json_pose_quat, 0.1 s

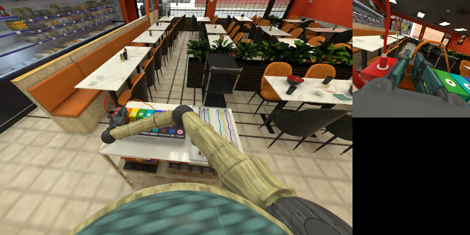R 863 234 1067, 96 -29 2, -29 -96 -1, 14. Base. Head -11 46. Camera 128 -15 1688, 68 -14 -72, -19 -98 0
{"arm": {"position": [0.863, 0.234, 1.067], "rotation": [0.104, 0.692, -0.106, 0.706], "gripper": 0.014}, "base": [0.000, 0.000, 0.000], "head": [-0.196, 0.801]}

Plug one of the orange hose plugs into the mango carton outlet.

{"arm": {"position": [0.863, 0.233, 1.064], "rotation": [0.105, 0.695, -0.104, 0.704], "gripper": 0.000}}
